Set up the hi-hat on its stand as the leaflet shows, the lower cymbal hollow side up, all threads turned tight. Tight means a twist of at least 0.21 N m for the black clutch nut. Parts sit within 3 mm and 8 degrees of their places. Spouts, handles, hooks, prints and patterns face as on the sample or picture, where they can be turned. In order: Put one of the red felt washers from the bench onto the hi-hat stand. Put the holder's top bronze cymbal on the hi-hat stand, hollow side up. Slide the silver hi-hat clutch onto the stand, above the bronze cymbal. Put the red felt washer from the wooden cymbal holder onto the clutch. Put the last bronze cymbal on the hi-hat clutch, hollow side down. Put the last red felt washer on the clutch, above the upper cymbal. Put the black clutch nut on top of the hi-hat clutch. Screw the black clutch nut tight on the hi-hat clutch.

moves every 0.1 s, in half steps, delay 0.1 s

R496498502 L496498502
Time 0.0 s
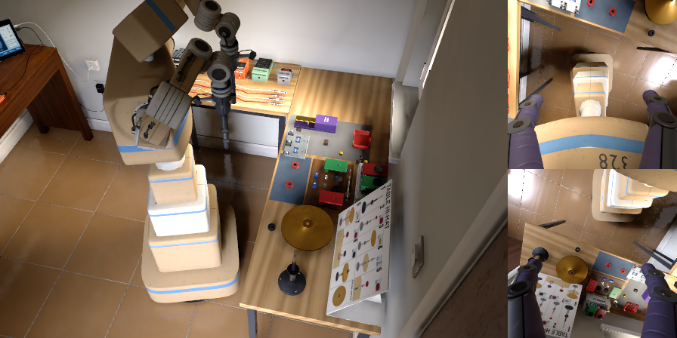C550 R472746498500600500490500600126t500426646i500574647e444679450 L475750554500600500511500401126t500575646i500426647e437676603

B501497497
B503488490
B505475481
B508463471
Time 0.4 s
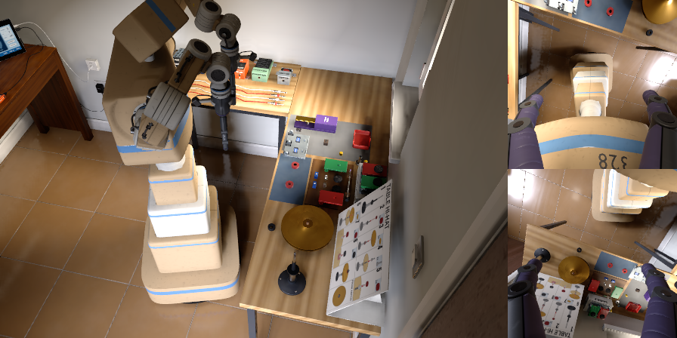C550 R472746490500600500494500600126t500426646i500574647e443679443 L477750546500600500507500400126t500575646i500426647e440676597

B510452462
B511444456
B512441453
B513437450
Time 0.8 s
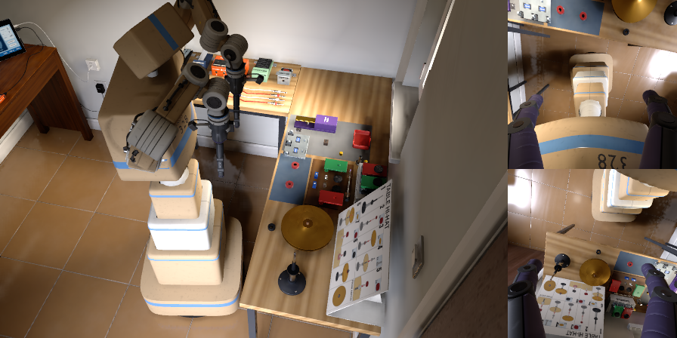C550 R470747461500600501505499600126t500426646i500574647e435679417 L482750516500600500495500400126t500575646i500426647e451676570

R496496506 B513436450
B512440453
B511444456
B509452462
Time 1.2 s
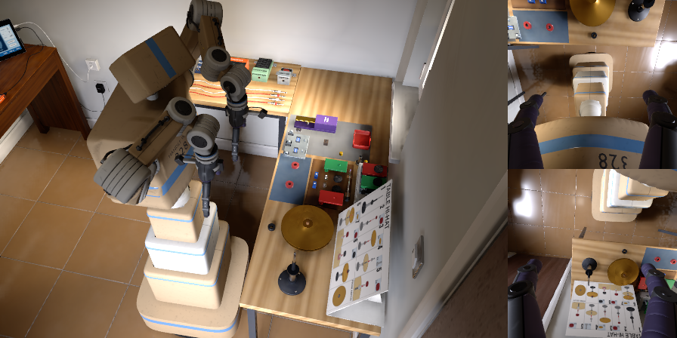C550 R464747427500600501519499598126t500426646i500574647e423679389 L483750480500600501481500402126t500575646i500426647e460676538

B507464471
B506475480
B503487490
hold
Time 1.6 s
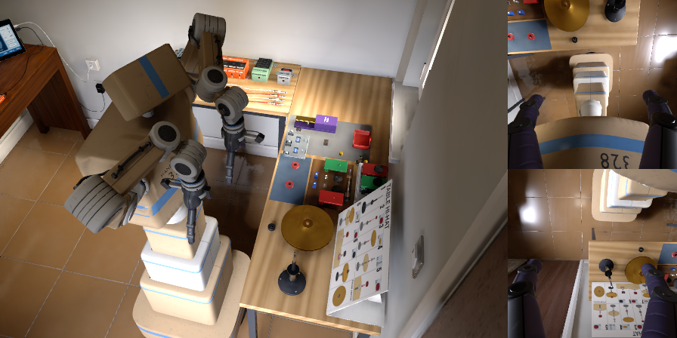C550 R459746413500600501526499597126t500426646i500574647e416678378 L482750464500600500475500403126t500575646i500426647e463676524

hold
hold
hold
L498498496
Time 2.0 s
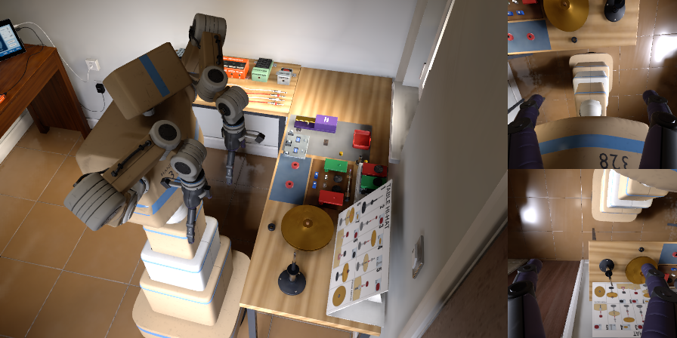C550 R459746413500600501526499597126t500426646i500574647e416679377 L482750464500600500475500403126t500575646i500426647e463676523

hold
hold
hold
hold
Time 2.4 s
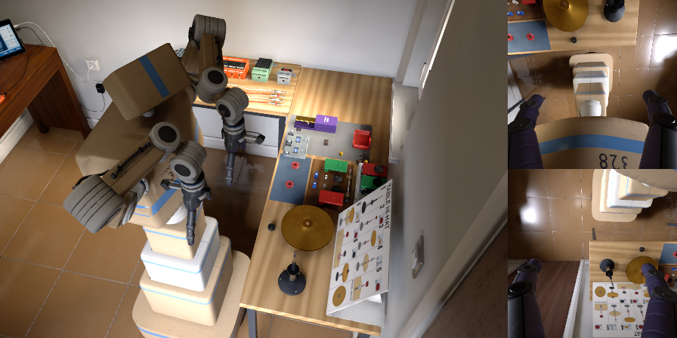C550 R459746413500600500525500597126t500426646i500574647e416679377 L482750464500600500475500403126t500575646i500426647e463676523

hold
hold
R499506503e516518492 L499506503e501510497
R497520504e525538488 L497520504e501522497
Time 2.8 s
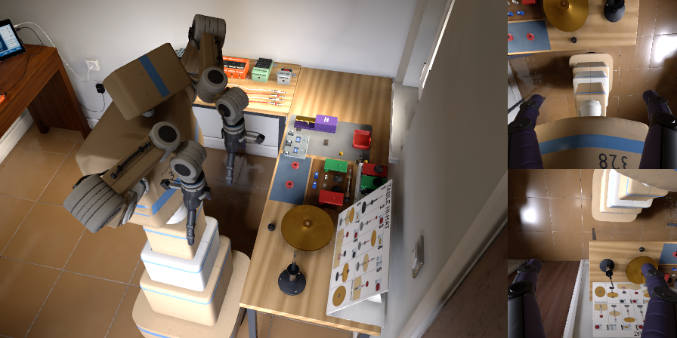C550 R459747413500600501525499597126t500426646i500574647e417680377 L482750464500600500475500403126t500575646i500426647e463677523

R499534503e522548490 L497534504e499536498
R499542503e511548495 L499542503e502542499
R497552504e508550494 L498552505e508546498
R497546504e506546495 L498548505e506546499
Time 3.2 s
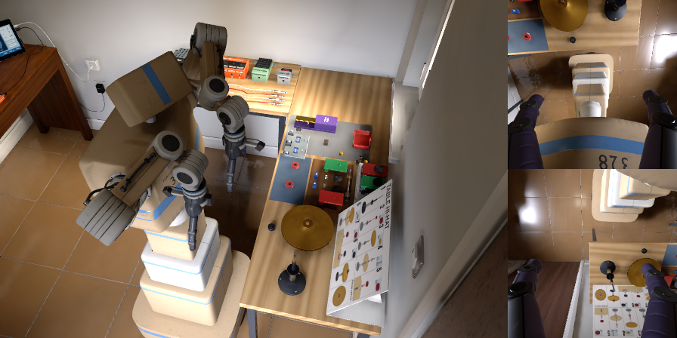C550 R459757413500600500525500597126t500426646i500574647e420690375 L482760464500600500475500403126t500575646i500426647e464685523

R498538505e504542498 L497540504e501542497
R498538505e502542499 L499538503e501542497
R497540504e504542498 L499538503e503542496
R498536501e502540499 L499536503e501542497
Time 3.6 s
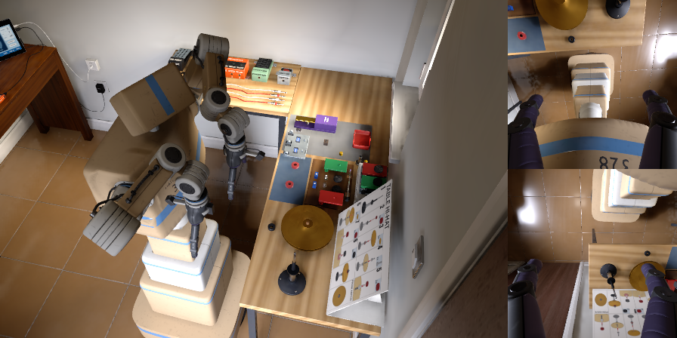C550 R459767413500600500525500597126t500426646i500574647e420699374 L482770464500600500475500403126t500575646i500426647e464694523

R499536503e503542501 L497538504e501542497
R497536504e503542501 L497538504e499542498
R497540504e502544499 L497540504e501544497
R497542504e504546498 L497542504e503546496
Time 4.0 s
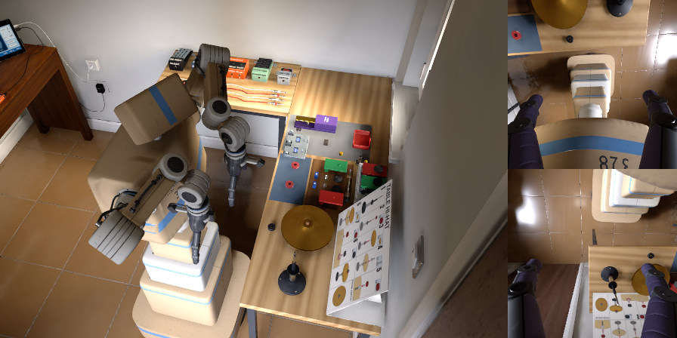C550 R459775413500600500525500597126t500426646i500574647e420708374 L482778464500600500475500403126t500575646i500426647e464703523

R497542504e504544498 L499540503e504544498
R497540504e504544498 L499540503e501542497
R499530503e499538503 L497530504e497540499
R499518503e498530505 L497518504e495532498
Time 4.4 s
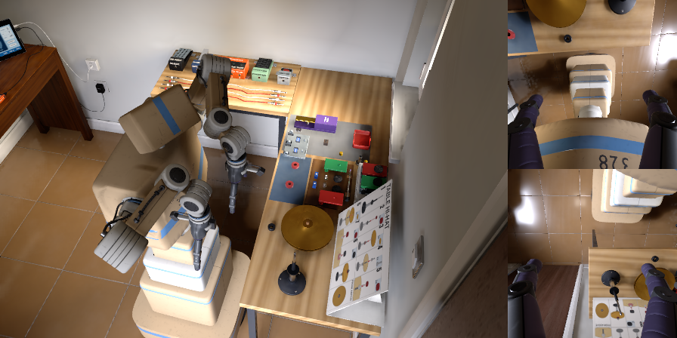C550 R459784413500600501526499597126t500426646i500574647e420717374 L482787464500600500475500403126t500575646i500426647e464711524

R497506504 L497506504
hold
hold
hold
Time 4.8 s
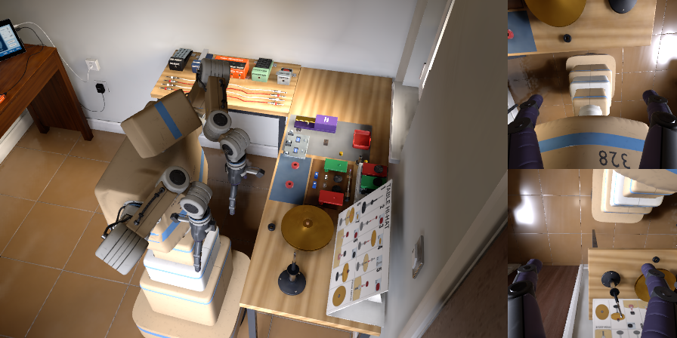C550 R459784413500600500525500597126t500426646i500574647e420719374 L482787464500600500475500403126t500575646i500426647e464713524

hold
L505508515494486501500t500493500i500507500
L514520529487470504500t500488500i500512500
L527534547479454508500t500488500i500512500
L536544560475442512500t500491500i500511500
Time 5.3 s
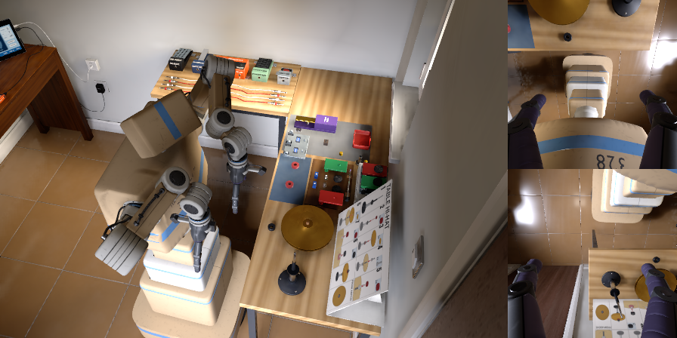C550 R459784413500600501525499597126t500426646i500574647e420719375 L485792469498600491494491401110t500564646i500437647e474714534

L544554572473434517500t500493500i500511500
L546558578472432520500t500495500i500511500
L550560580474434524500t500495500i500511500e563566632
L551560584477438526500t500494500i500511500
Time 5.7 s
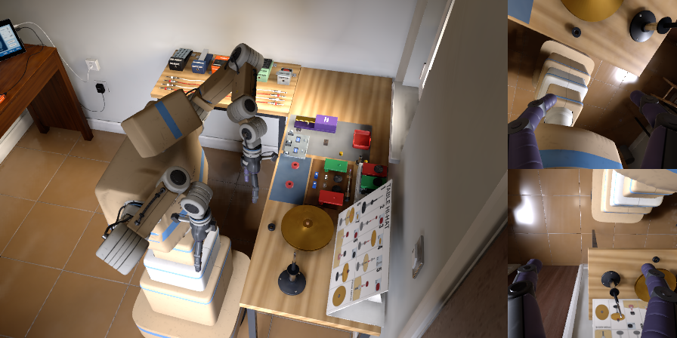C550 R459784413500600501525499597126t500426646i500574647e420719374 L494802482494596472538476411092t500557646i500448647e493726561

L551560582479446526500t500493500i500511500
L551562584482450527500t500492500i500511500
L551562584484456526500t500492500i500512500
L552560581485462525500t500492500i500510500
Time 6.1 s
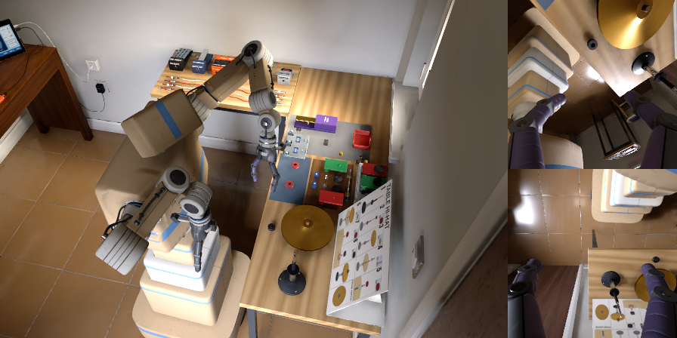C550 R459784413500600501525499597126t500426646i500574647e420719374 L506817501489587453576477440068t500547646i500462647e497744587

L552562581487464524500t500492500i500505500
L550562580489468523500t500492500i500504500
L549562579490472520500t500493500i500501500
L549564579492476520500t500493499i500514497
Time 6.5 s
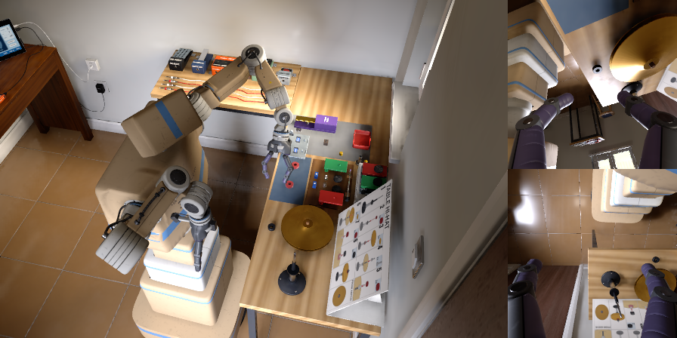C550 R459784414500600500525500597126t500426646i500574647e420719374 L516829516487581443590486459054t500538646i500468647e492759601

L548566577493478517500t500496500i500501500
R497498499 L544566574494482514500t500493499i500508498
L541566571496486511500t500498500i500494501e504544503
L534560561497490508500
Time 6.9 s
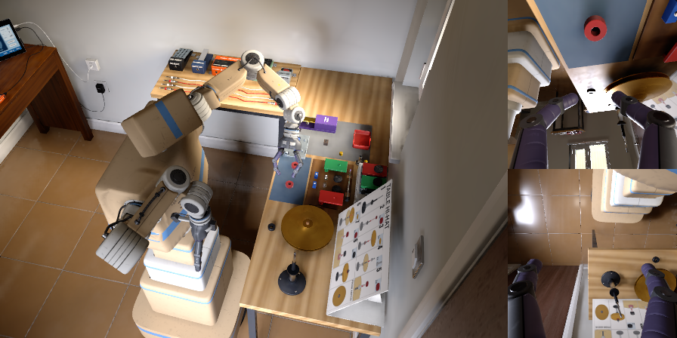C550 R459784414500600500525500597126t500426646i500574647e420719374 L528845534485575436597497475040t500531646i500474646e491768605

L525548548498492505500
L517532532499496503500
L507514514i500499500
hold
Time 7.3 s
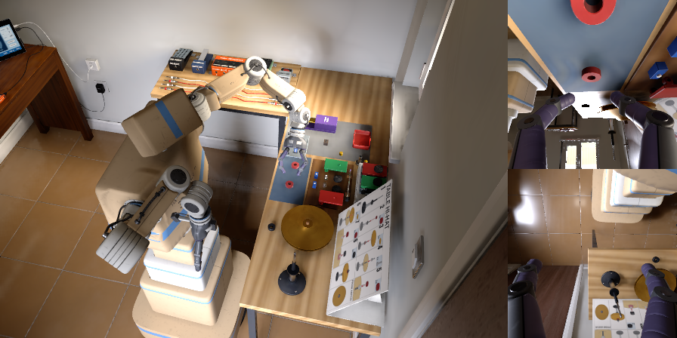C550 R459784414500600500525500597126t500426646i500574647e420719374 L532853541485574434598500478046t500532646i500469647e493773604

hold
hold
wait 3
L496494497
hold
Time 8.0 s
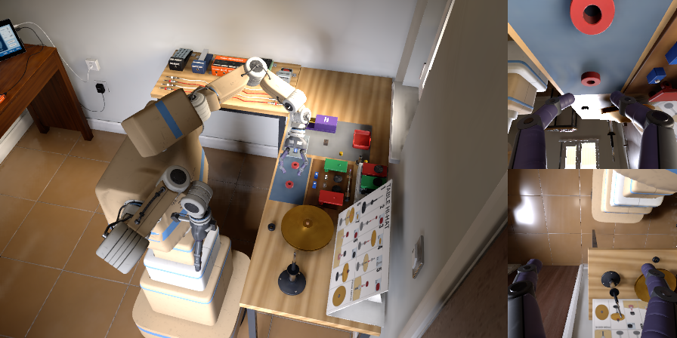C550 R459784414500600500525500597126t500426646i500574647e420719374 L532854542485574435598500478046t500532646i500469647e493773604

hold
hold
L494514487
L491530476
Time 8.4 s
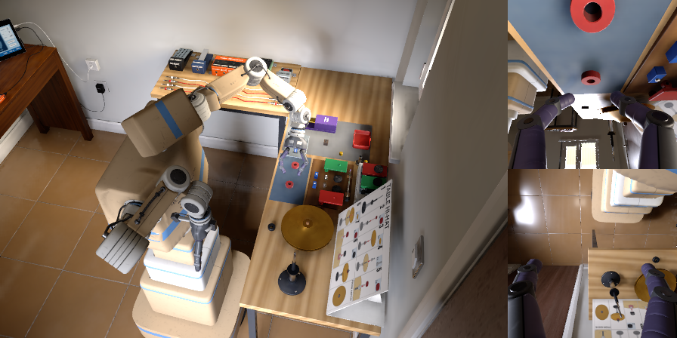C550 R459784414500600500525500597126t500426646i500574647e420719374 L532855541485574435598500478046t500532646i500469647e493773603

L489536472
L490534474
L492526479
L495518485502498499500
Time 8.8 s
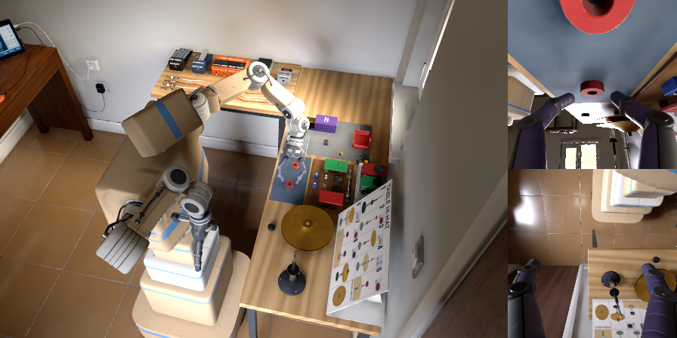C550 R459784414500600500525500597126t500426646i500574647e420719374 L530862535485574435597500478046t500532646i500469647e495777601

L497508493
L496502497
hold
Lt500495500i500505500
hold
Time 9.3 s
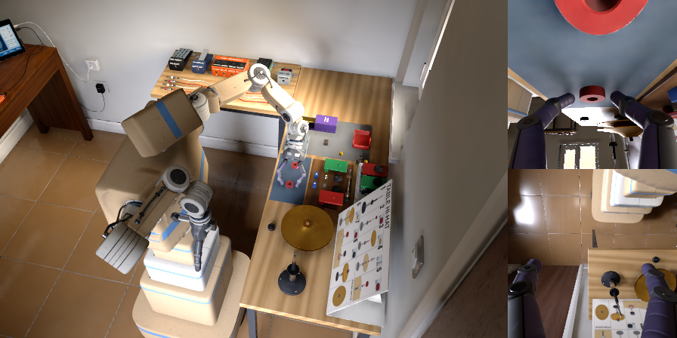C550 R459784414500600500525500597126t500426646i500574647e420719374 L530864534486575435598500479046t500531646i500469646e495778601

Lt500495500
Lt500495500i500505500
Lt500495500i500505500
Lt500495500i500505500
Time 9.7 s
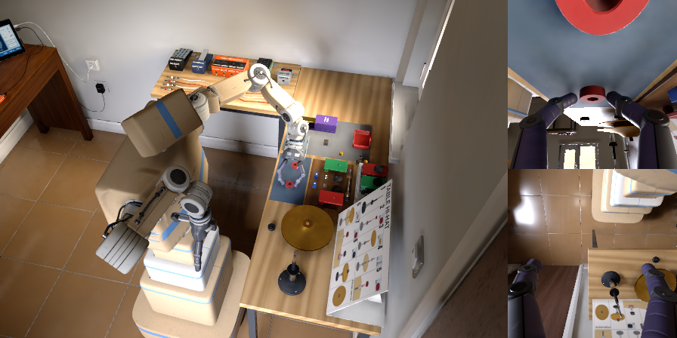C550 R459784414500600500525500597126t500426646i500574647e420719374 L530864534486575435598500479035t500525646i500474647e495778601

Lt500495500i500505500
Lt500495500i500505500
Lt500498499i500504499
Lt500497499i500507498
hold
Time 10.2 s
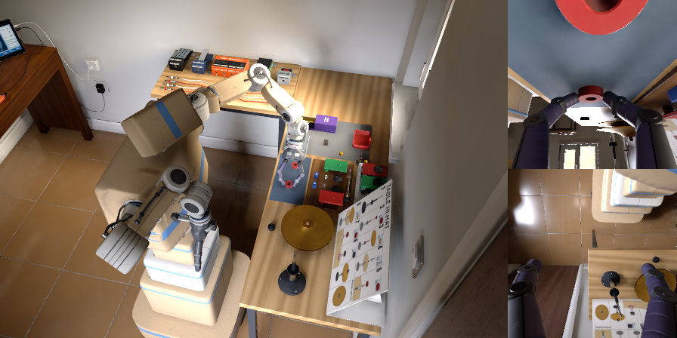C550 R459784414500600500525500597126t500426646i500574647e420719374 L530864534486575435598500479028t500521646i500476647e495778601

Lt500495499i500508498
Lt500496499i500506499
hold
hold
L498478496
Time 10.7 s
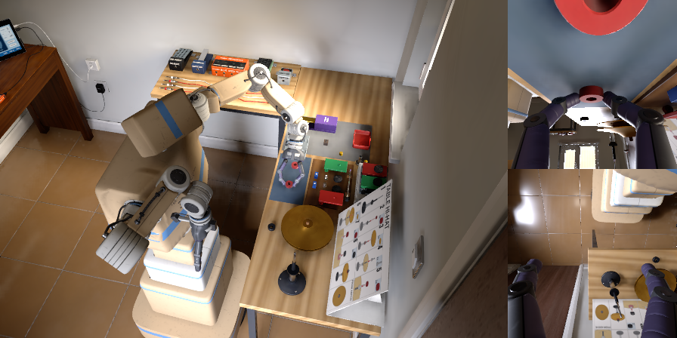C550 R459784414500600500525500597126t500426646i500574647e420719374 L530864534486575435598500479026t500521646i500478647e495778601

L497458490
L495444467
L493440444
L493434426500498500500
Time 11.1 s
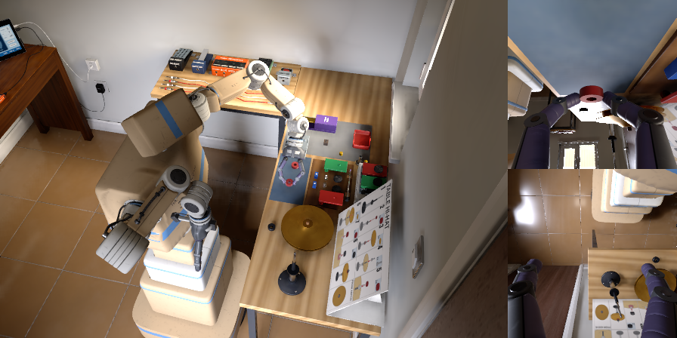C550 R459784414500600500525500597126t500426646i500574647e420719374 L529854528486575435598500479026t500520646i500478647e495774601

L493432417
L492430413498498501500
L492432413498496501500e524474466
L492434413e526468457
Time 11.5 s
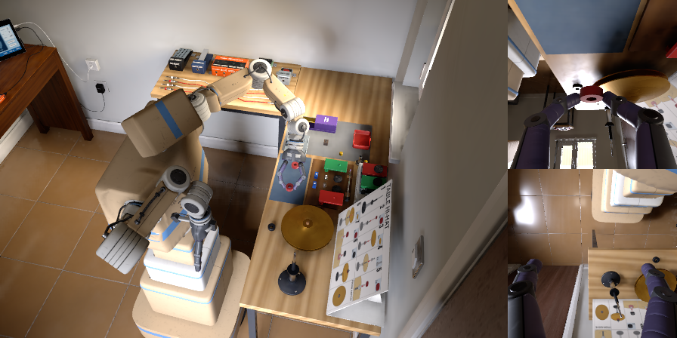C550 R459784414500600500525500597126t500426646i500574647e420719374 L528839508487575435598500481026t500520646i500478647e499769595

L492434415500496500500
L494434414499496498500
L493436412499494498500
L493440412498494501500
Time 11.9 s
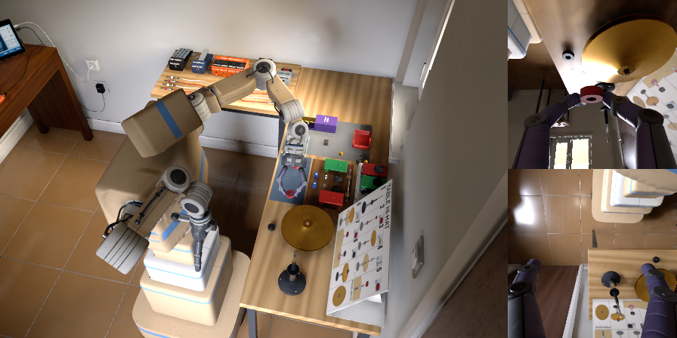C550 R459784413500600500525500597126t500426646i500574647e420719374 L527827492490575434599500484026t500520646i500478647e504763585

L495440411498494501500
L493442408500494500500
L493446408500492500500
L497450406499490498500
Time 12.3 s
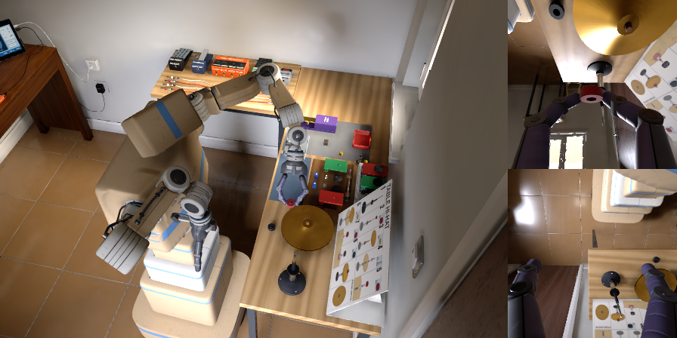C550 R459784413500600500525500597126t500426646i500574647e420719374 L526815472492575434599501489026t500520646i500478647e508757570

L497454406499490498500e505472413
L496460404497490499500e499472410
L496464400497490499500e494480405
L498474399499488498500
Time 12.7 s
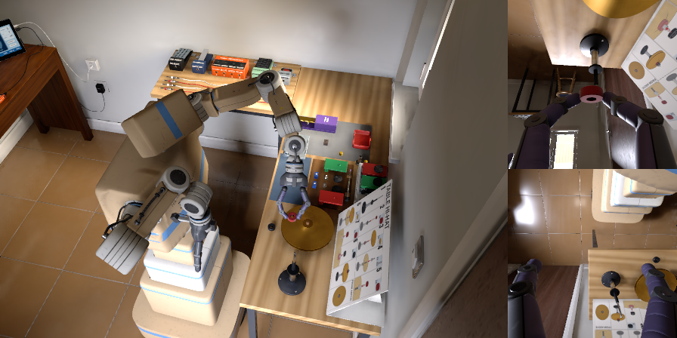C550 R459784413500600500525500597126t500426646i500574647e420719374 L526807451497575433600500496026t500520646i500478647e508751550

L499486401499486498500
L500498402499486498500
L500508416500486500500i500505498
L501512437497488499500t500496499i500507498
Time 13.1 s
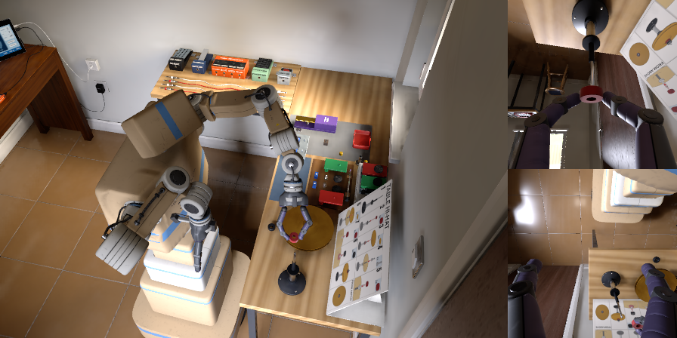C550 R459784413500600500525500597126t500426646i500574647e420719375 L526807428504575434600500507025t500520646i500478646e504751529

L501510462497492499500t500495499
L501504484t500496499i500505499
L498500496
Lt500497499
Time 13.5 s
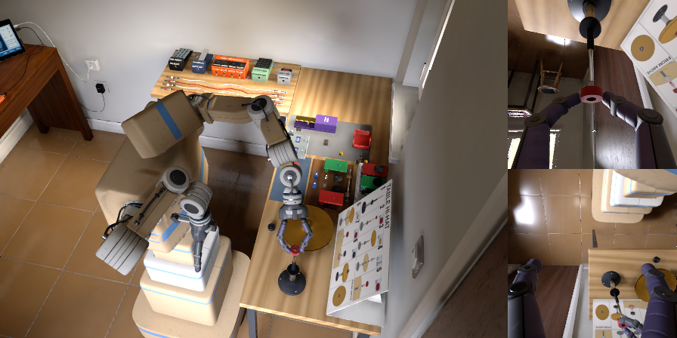C550 R459784413500600500525500597126t500426646i500574647e420719375 L527808424506574433600500509025t500520646i500478647e502753523

hold
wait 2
L498496505
L497498508
hold
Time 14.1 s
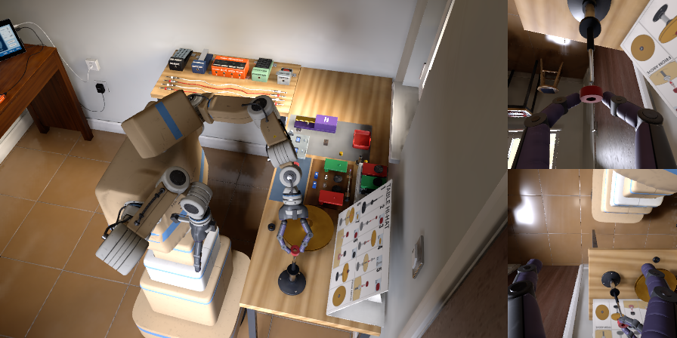C550 R459784413500600500525500597126t500426646i500574647e420719375 L527808425506574433600500509025t500520646i500478647e502753524

hold
L499496503
hold
L499500503
L499512503502500499500
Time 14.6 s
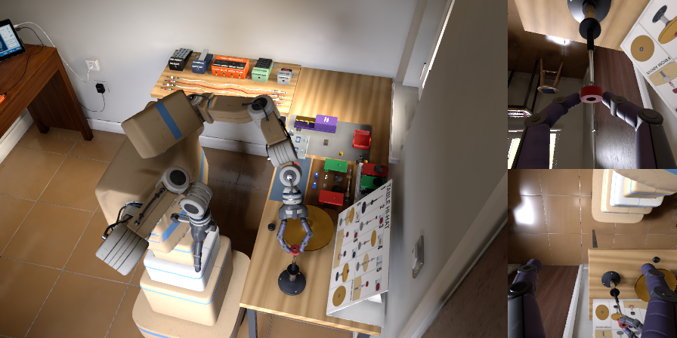C550 R459784413500600500525500597126t500426646i500574647e420719374 L527808425506574433600500509025t500520646i500478647e502753524

L501526502
L499536503
L499546503
L497552504
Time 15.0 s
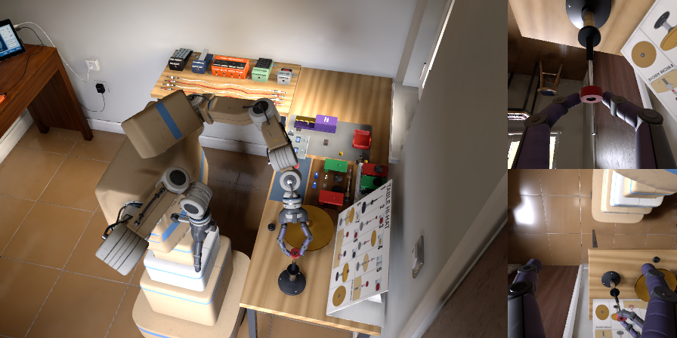C550 R459784413500600500525500597126t500426646i500574647e420719375 L527816424506575434600500509025t500520646i500478647e503758523

L497554504
L497542504
L497532504
L499532503
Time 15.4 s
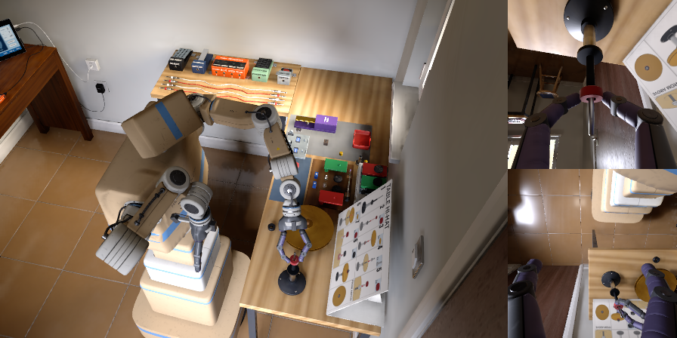C550 R459784413500600500525500597126t500426646i500574647e420719375 L527826425506575434600500509025t500520646i500478647e505764523

L499538503
L497546504
L497546504
L499536503
